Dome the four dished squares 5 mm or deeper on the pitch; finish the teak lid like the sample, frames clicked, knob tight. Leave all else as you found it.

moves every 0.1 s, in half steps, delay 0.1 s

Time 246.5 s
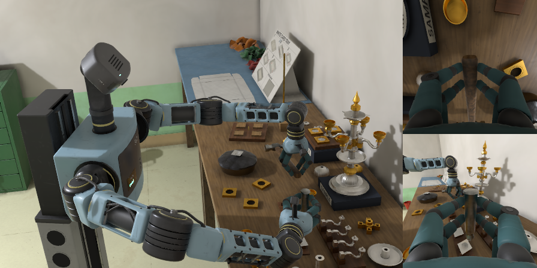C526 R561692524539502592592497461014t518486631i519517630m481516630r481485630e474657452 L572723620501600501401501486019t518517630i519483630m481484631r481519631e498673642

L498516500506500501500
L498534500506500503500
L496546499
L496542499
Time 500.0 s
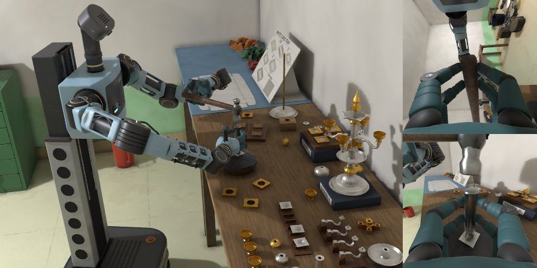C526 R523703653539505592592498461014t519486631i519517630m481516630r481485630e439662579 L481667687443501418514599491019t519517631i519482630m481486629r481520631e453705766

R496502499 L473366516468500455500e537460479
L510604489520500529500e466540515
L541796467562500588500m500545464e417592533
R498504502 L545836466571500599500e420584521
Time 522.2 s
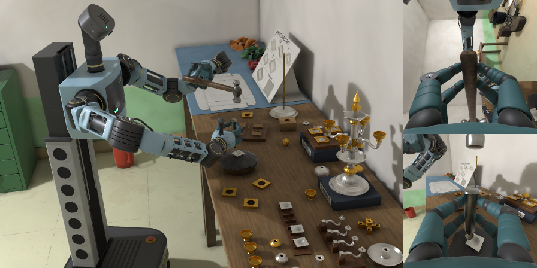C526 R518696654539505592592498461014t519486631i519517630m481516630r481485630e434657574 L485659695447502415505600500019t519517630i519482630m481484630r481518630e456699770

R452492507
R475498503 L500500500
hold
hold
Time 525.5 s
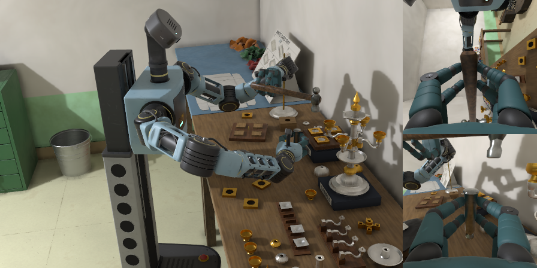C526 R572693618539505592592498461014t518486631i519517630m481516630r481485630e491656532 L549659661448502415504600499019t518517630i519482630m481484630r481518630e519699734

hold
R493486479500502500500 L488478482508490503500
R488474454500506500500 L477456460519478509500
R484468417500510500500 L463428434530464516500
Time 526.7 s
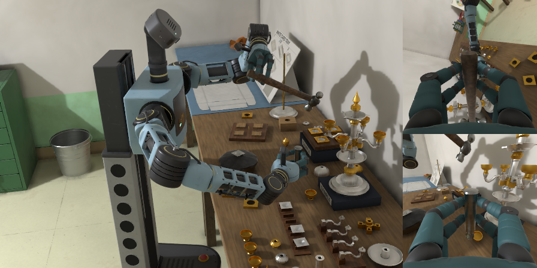C526 R567693585552505586586498449014t518486631i519517630m481516630r481485630e471656523 L544638627496545411457580542019t518517630i519482630m481484630r481518630e533667732

L547622482549440525500
L543636494549442525500e509482479
L541642498549442527500e508486469
L543642498551442527500e512488455
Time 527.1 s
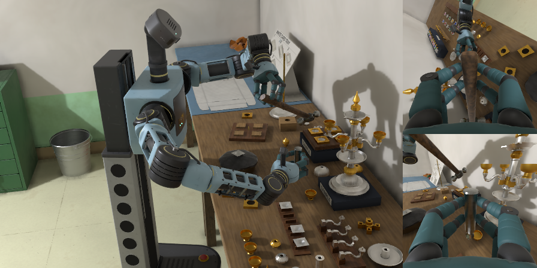C526 R567693585552505585586498448014t518486631i519517630m481516630r481485630e471656523 L553659623514569429430558543019t518517630i519482630m481484630r481518630e535661727

L543644498553442528500e517496440
L545644496553442528500e517498426
L543644496553442528500e514502413
L545644496553442528500t501470485r500451458e510512404
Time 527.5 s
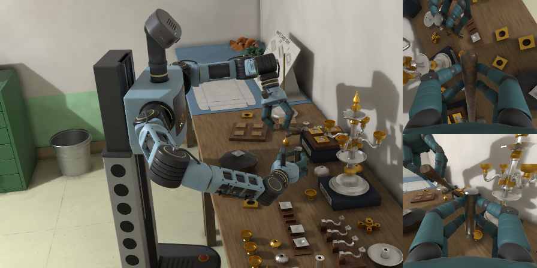C526 R567693585552505585586498448014t518486631i519517630m481516630r481485630e471656523 L560684622518588457410532529019t518517630i519482630m481484630r481518630e537660719

L545644498553444528500e505514392
L545642498553444526500
L541636498551448525500
L535614499544456520500
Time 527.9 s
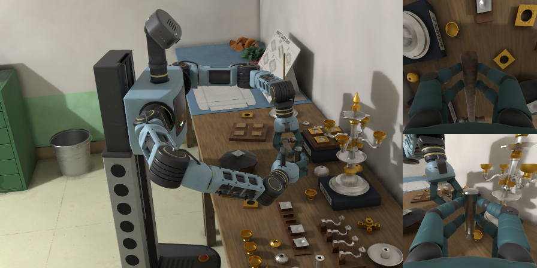C526 R567693585552505585586498448014t518486631i519517630m481516630r481485630e471656523 L568709622509599489401510505019t519517630i519482630m481484630r481518630e538663703

L524586499534466515500
L514550502521478509500
L503522505
hold
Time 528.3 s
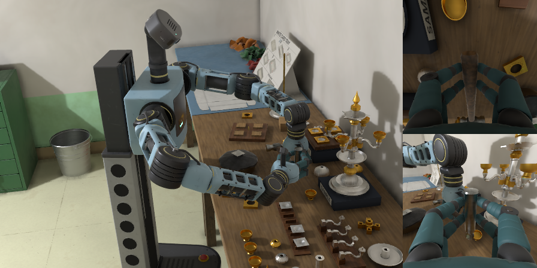C526 R567693585552505585586498448014t518486631i519517630m481516630r481485630e471656522 L572723621500600506401501488019t519517630i519482630m481484630r481518630e535667686

L497500506504500499500
hold
hold
L495516503506500501500
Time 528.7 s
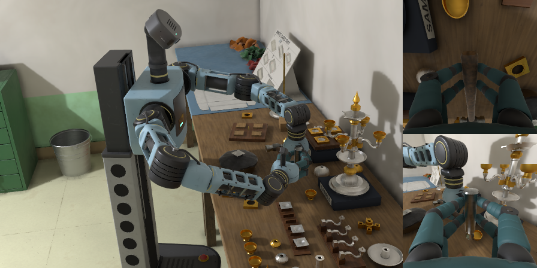C526 R567693585552505585586498448014t518486631i519517630m481516630r481485630e471656523 L573724622500600507401501486019t519517630i519482630m481484630r481518630e535668685

L495534505508500503500
L495544505
L495542505
L497528506
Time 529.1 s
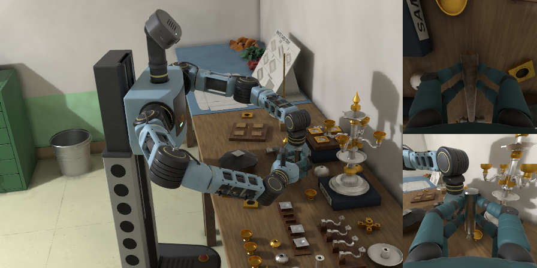C526 R567693585552505585586498448014t518486631i519517630m481516630r481485630e471656523 L572729622499600508401500486019t519517630i519482630m481484630r481518630e534670684

hold
hold
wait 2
L495500503
L495504503
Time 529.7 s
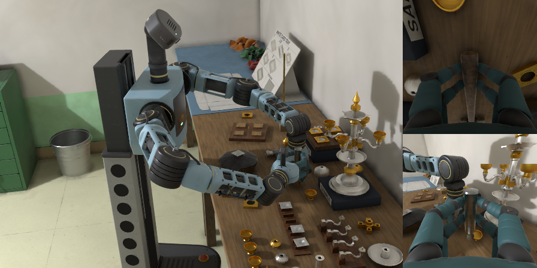C526 R567693585552505585586498448014t518486631i519517630m481516630r481485630e471656522 L573732622499600509401500486019t519517630i519482630m481484630r481518630e534672683

L495508503
L495508503
L497508504
L497506504
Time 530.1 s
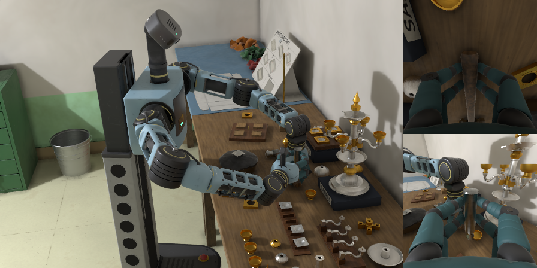C526 R567693585552505585586498448014t518486631i519517630m481516630r481485630e471656523 L572734622499600509401500486019t519517630i519482630m481484630r481518630e534672683

L497504504
hold
hold
L498496502500500498500
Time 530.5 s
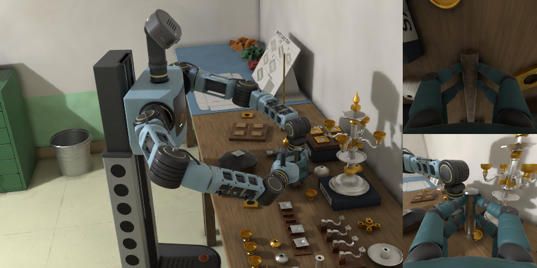C526 R567693585552505585586498448014t518486631i519517630m481516630r481485630e471656523 L572735622499599510401500487019t519517630i519482630m481484630r481518630e533673682

hold
hold
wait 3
L498496502498500498500
hold
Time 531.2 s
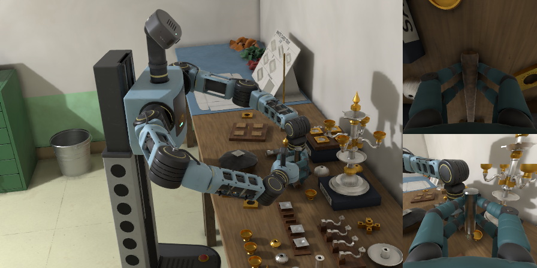C526 R567693585552505585586498448014t518486631i519517630m481516630r481485630e471656523 L572734622499599510401501487019t518517630i519483630m481484630r481518630e533672682

hold
L497496504500498498500
Lt500471485i500545465m500543467r500452461
L497500504502500502500t500485494i500525487m500524488r500472486
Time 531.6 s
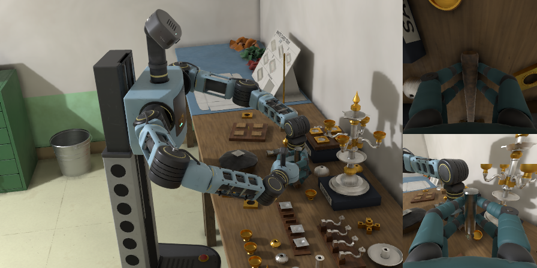C526 R567693585552505585586498448014t518486631i519517630m481516630r481485630e471656523 L572734622500600510401501487019t518517630i519483630m481484630r481518630e533672683

Lt500501500i500499500m500499500r500501500
Lt500502500i500498500m500498500r500502500
Lt500504500i500496500m500497500r500504500
Lt500508500i500493500m500491500r500508500
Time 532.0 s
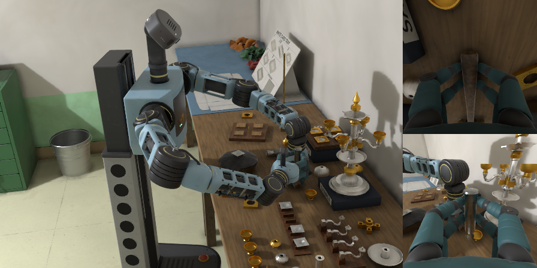C526 R567693585552505585586498448014t518486631i519517630m481516630r481485630e471656523 L572734622499599510401500488022t518519630i519480630m481482631r481519631e533672682

Lt500509500i500492500m500490500r500508500
Lt500506500i500495500m500493500r500506500
Li500498500r500502500
Lt500500501i500499501
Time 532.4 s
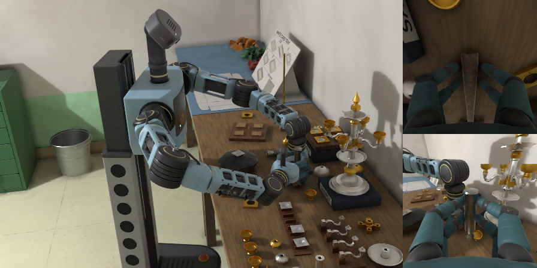C526 R567693585552505585586498448014t518486631i519517630m481516630r481485630e471656523 L572734622499599510401500487039t518528630i519473630m481472631r481527631e533672682

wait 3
L497494504
L497472506500498502500
L496446512500500502500
L495418538500510502500
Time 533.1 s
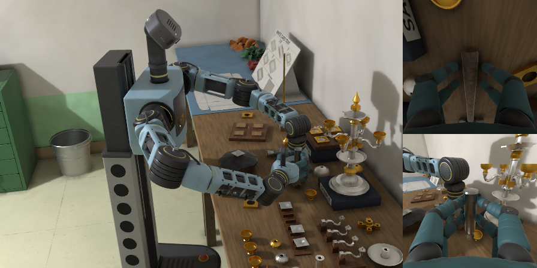C526 R567693585552505585586498448014t518486631i519517630m481516630r481485630e471656523 L572732623499599510401500487040t518528631i519472631m481472631r481528631e533672682

R499496508 L492406570500520502500
R502494531500502500500 L491418608500530502500
R507492562500506500500 L487442634500536502500e519478638
R514492599500508498500 L485470649500538500500
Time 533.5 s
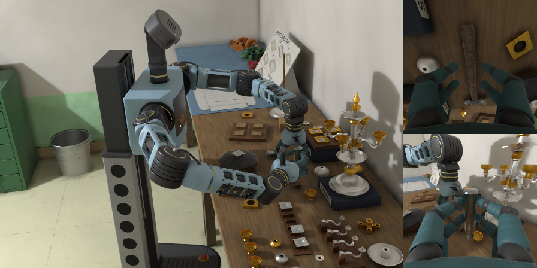C526 R567693587552505585585498448014t518486631i519517630m481516630r481485630e471656523 L571718634499600510400500499040t518528631i519472631m481472631r481528631e537667695

R518490626500512498500 L484486657500540500500
R520490644500512498500 L481496659502540502500
R518488646500512498500 L482498653502540502500
R513490621500510498500 L485500623502532502500
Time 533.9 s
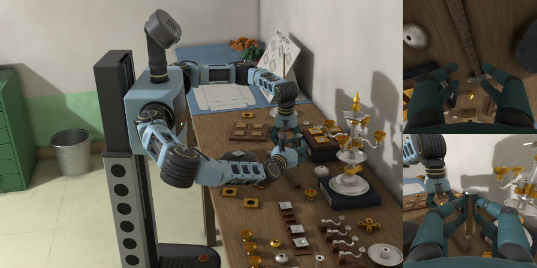C526 R571691608558504582582497442014t518486631i519517630m481516630r481485630e478658525 L569716660502600509402500522040t518528631i519472631m481472631r481528631e536666721

R507492590500508500500 L489500589502524502500
R505494565500506500500 L491500563502516502500
R504494555500506498500e523558521 L493498551502514502500
R504494559e518580527 L493498550502512500500e478492539
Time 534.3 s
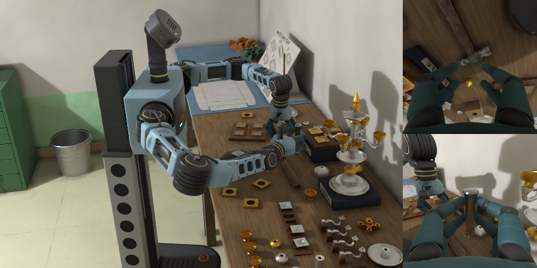C526 R574690623561504579579497439014t518486631i519517630m481516630r481485630e485667529 L568716675503600509406500535040t518528631i519472631m481472631r481528631e531666737

R501494567e504632543 L495500550500512500500e479490537
R502492569500502498500e492674572 L495500548500512500500
R509494566502508498500 L494500544500512500500
R515494563502512498500 L494498540500510500500
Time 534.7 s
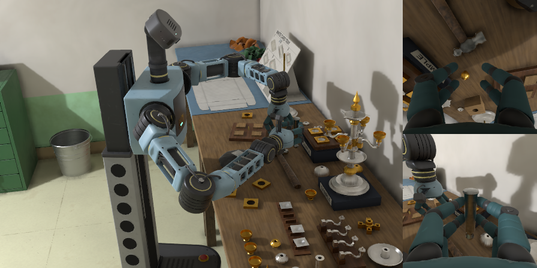C526 R574689635562504579579496438014t518486631i519517630m481516630r481485630e487686535 L567716683504600509409500542040t518528631i519472631m481472631r481528631e527665744

R515494565502512498500 L494498529500508500500
R515492567502510498500
R509492552
R504496531
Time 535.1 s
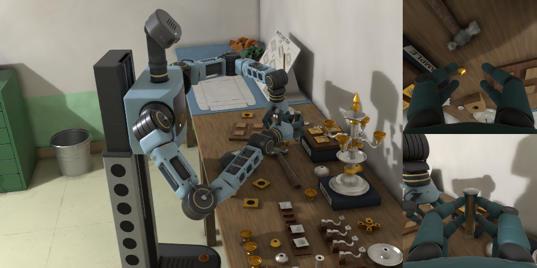C526 R577689646566503575575496434014t518486631i519517630m481516630r481485630e488706551 L567716688504600508411500546040t518528631i519472631m481472631r481528631e524665748

hold
hold
L498498500
hold
R498494500
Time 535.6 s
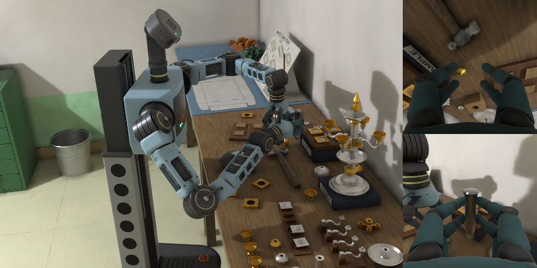C526 R578689649567502574574496433014t518486631i519517630m481516630r481485630e488709556 L567716688504600509411500546040t518528631i519472631m481472631r481528631e524665748

R498486500e502490502 L498488500e503490496
R498468500e502472502 L498470500e503474496
R496450499e502456502 L498450500e503456496
R496436499e504446501 L496438499e503446496
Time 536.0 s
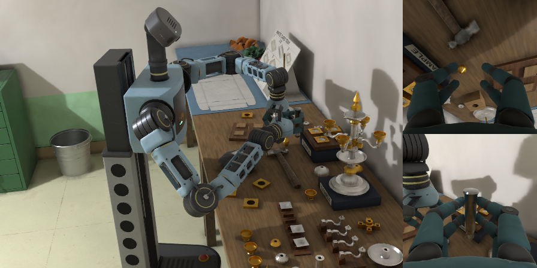C526 R578686649567502574574496433014t518486631i519517630m481516630r481485630e488708557 L567713688504600509411500546040t518528631i519472631m481472631r481528631e524663748

R496436499e504444501 L496436499e503444496
R498438500e504444501 L496440497e503446496
R498446500e502444500 L498446498e503448496
R498458500e498448498 L498460500e503454496
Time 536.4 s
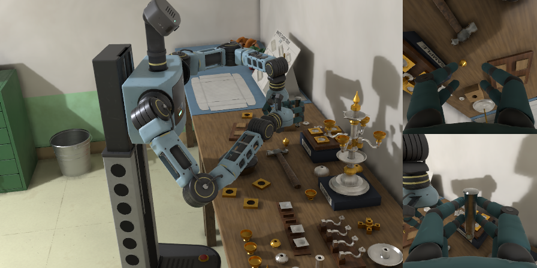C526 R578675649567502574574496433014t518486631i519517630m481516630r481485630e489699557 L567702688504600509411500546040t518528631i519472631m481472631r481528631e524654748

Re498466498
hold
hold
hold
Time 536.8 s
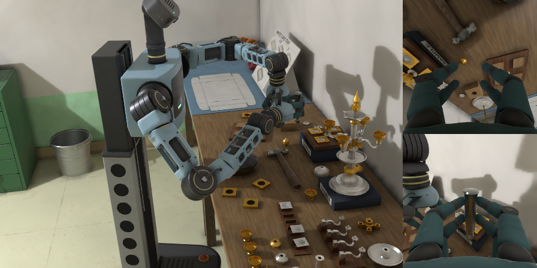C526 R578672649567502574574496433014t518486631i519517630m481516630r481485630e488693557 L567699688504600509411500546040t518528631i519472631m481472631r481528631e524648748

L498496498
hold
hold
B500503507
B499508521
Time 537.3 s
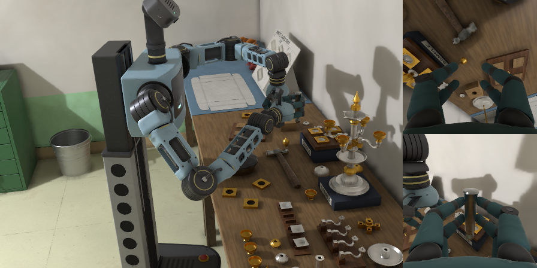C526 R578672649567502574574496433014t518486631i519517630m481516630r481485630e488693557 L567699688504600509411500546040t518528631i519472631m481472631r481528631e524648748

B499515540
L497500508500500500500 B498521555
B498524563
B497524562
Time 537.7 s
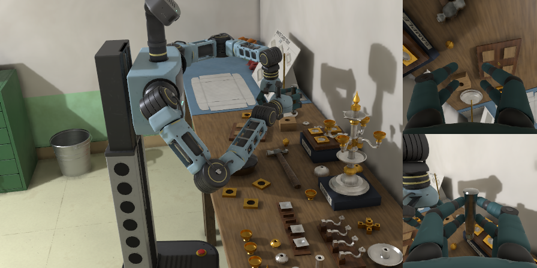C526 R577672672557502582582496443014t518486631i519517630m481516630r481485630e498693567 L561699710503600510406499534040t518528631i519472631m481472631r481528631e513648761

B498521555
B498516542
B499509525
hold
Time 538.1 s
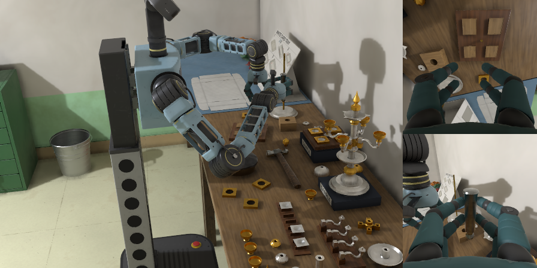C526 R572672701544503590590496456014t518486631i519517630m481516630r481485630e510693586 L551699735501600509402499520040t518528631i519472631m481472631r481528631e495648780

hold
R499498494
hold
hold
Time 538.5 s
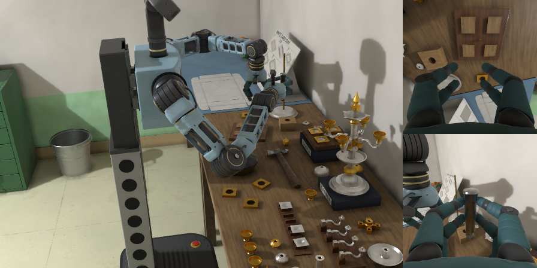C526 R572672700544502590590496456014t518486631i519517630m481516630r481485630e511693587 L551699735501599510402499520040t518528631i519472631m481472631r481528631e493648781

hold
hold
hold
R505512519 L467498493
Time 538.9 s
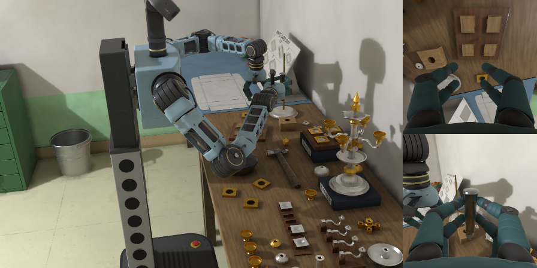C526 R572672701544502590590496456014t518486631i519517630m481516630r481485630e511693588 L551699735501600510402499520040t518528631i519472631m481472631r481528631e493648781

R514530544500498500500 L435498491
R524552576500496500500 L415498488
R529568597500494500500 L417498490
R535578610500494500500 L443500492
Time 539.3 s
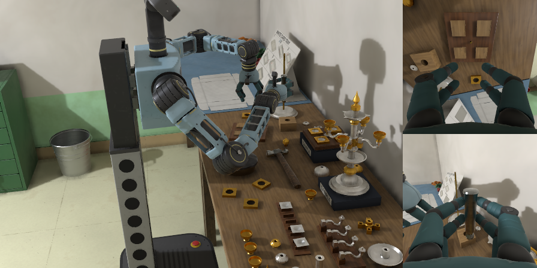C526 R575677709542502591591497458014t518486631i519517630m481516630r481485630e513693593 L541699734502599510402500520040t518528631i519472631m481472631r481528631e489648784

R537584612500494500500 L468500495
R534592602 L488500496
R531598583t501529483i499458471r499542468
R523590552
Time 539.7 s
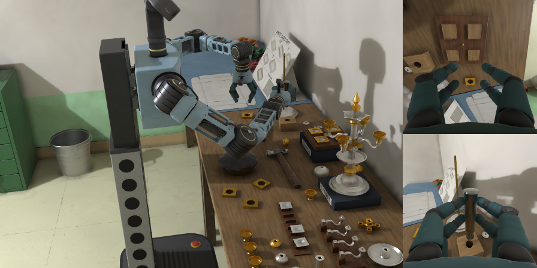C526 R581692728539502592592497461014t518486631i519517630m481516630r481485630e523685608 L536699734502600510402500520040t518528631i519472631m481472631r481528631e485648786

R514574526498500498500
R507544507
hold
R498504498
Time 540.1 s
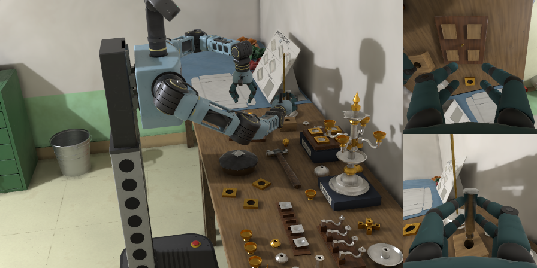C526 R583704734539502592592496461014t519486631i519517630m481516630r481485630e526679619 L536699733501600510402499520040t518528631i519472631m481472631r481528631e485648786

hold
hold
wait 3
R497496495 L499498494
hold
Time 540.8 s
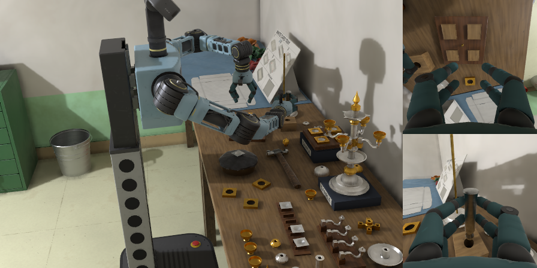C526 R583705734539502592592496461014t519486631i519517630m481516630r481485630e526679619 L536699733501600510402499520040t518528631i519472631m481472631r481528631e485648786

hold
hold
hold
R496512497500500502500
R496528497
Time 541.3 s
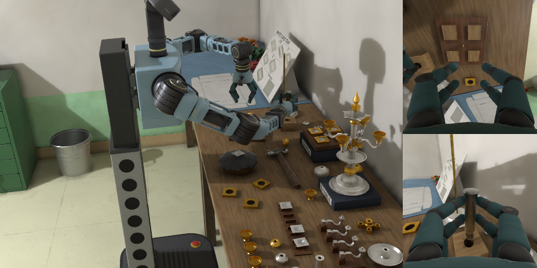C526 R583705734539502592592496461014t519486631i519517630m481516630r481485630e526679619 L536699733501600510402499520040t518528631i519472631m481472631r481528631e486648786

R496544497
R496548499498500502500
R498544502491500505500
R499536506485500506500
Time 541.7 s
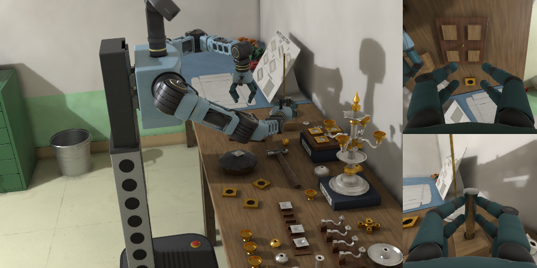C526 R583712734539503592592497461014t519486631i519517630m481516630r481485630e525680622 L536699733501600510402499520040t518528631i519472631m481472631r481528631e486648786

R501520504485500506500
R500508502
hold
hold
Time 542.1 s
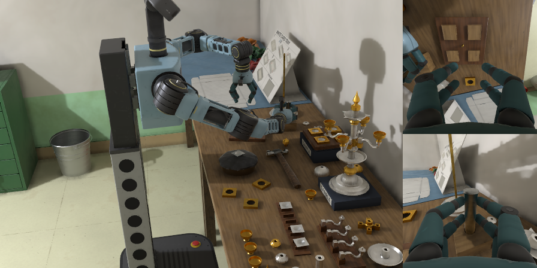C526 R584717735538511592592497462014t519486631i519517630m481516630r481485630e526678625 L536699733501600510402499520040t518528631i519472631m481472631r481528631e486648786

hold
Rt500523489i500466480m500464477r500534478
Rt500508497i500487496m500486495r500513495
Rt500499500i500501500m500501500r500499500
Rt500497500i500503500m500503500r500497500
Rt500495500i500505500m500505500r500496500
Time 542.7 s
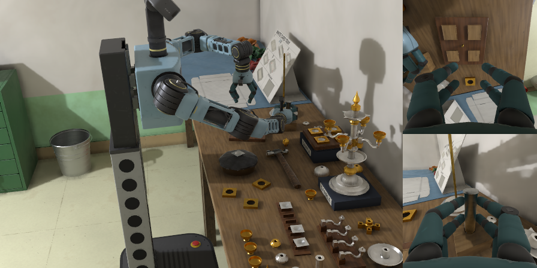C526 R584717735538511592592497462018t519484631i519519631m481518631r481483631e526678625 L536699733501600510402499520040t518528631i519472631m481472631r481528631e486648786

Rt500487500i500512500m500512500r500488500
Rm500510500
Rt500492500i500505500m500506500r500493500
Rt500498500
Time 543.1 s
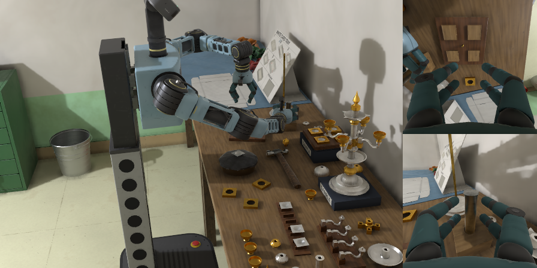C526 R584716735539511592592497462040t519473631i519529631m481528631r481473631e526678625 L536699733501600510402499520040t518528631i519472631m481472631r481528631e486648786

hold
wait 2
R488488474
R477476450
R461456418494496499500
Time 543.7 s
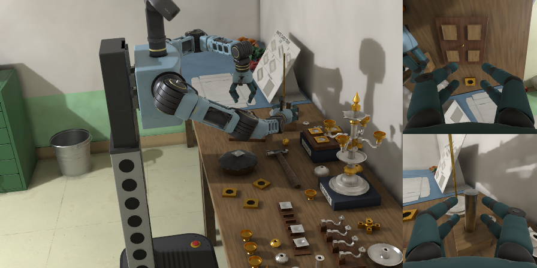C526 R583716733539512591592497461041t519472631i519529631m481528631r481472631e526679624 L536699733501600510402499520040t518528631i519472631m481472631r481528631e486648786

R450438398484488498500
R439422388468480495500
R429418391452472493500e532398361
R420428392443466492500e543348381
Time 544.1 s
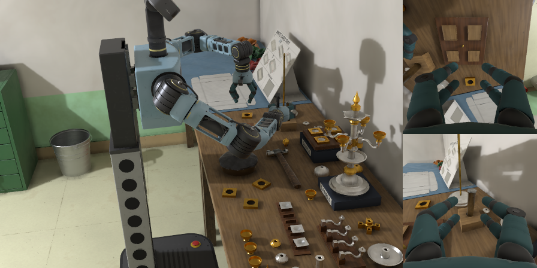C526 R576707716533522592594492468041t519472631i519529631m481528631r481472631e525682601 L536699733501600510402499520040t518528631i519472631m481472631r481528631e486648786

R416446391436464493500e536328400
R413468387432462494500e515350419
R409482384430460496500e496382431
R408490382430460496500e486408443
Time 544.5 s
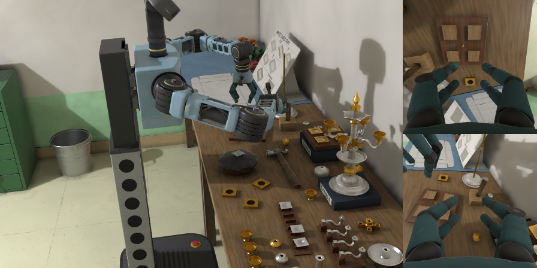C526 R562699698518553583598480492040t519472631i519529631m481528631r481472631e530658582 L536699733501600510402499520040t518528631i519472631m481472631r481528631e486648786

R408494382430460496500
R409496384430462494500
R411498386430462494500
R415512389430462494500
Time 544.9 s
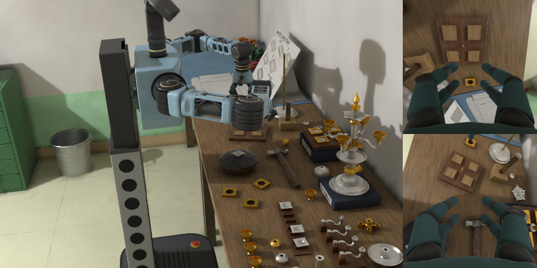C526 R547698678505581559595479521040t519472631i519529631m481528631r481472631e527644572 L536699733501600510402499520040t518528631i519472631m481472631r481528631e486649786

R420528394430462494500
R427550403432462494500
R434566412434466495500
R445564430444472496500e523490538
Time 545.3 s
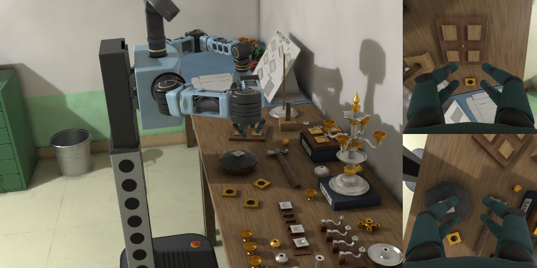C526 R534704660500597524587488548040t519472631i519529631m481528631r481472631e526638571 L536699733501600510402499520040t518528631i519472631m481472631r481528631e486649786

R459552446456478496500e521492535
R476532468474486498500
R486516484
hold
